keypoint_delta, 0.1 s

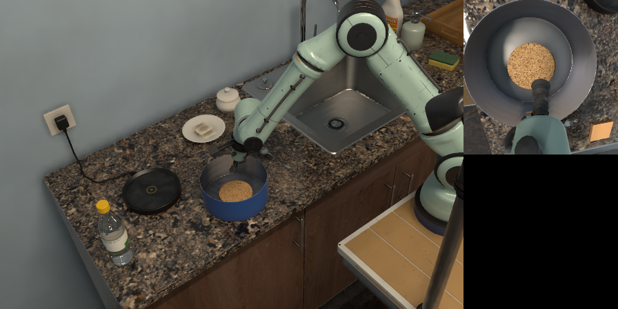R -83 1001 1033, -30 95 0, -70 -22 68, 40. Camera 1108, -6 67 74, 100 9 0

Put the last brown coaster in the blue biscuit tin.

R515483500467493499471482500
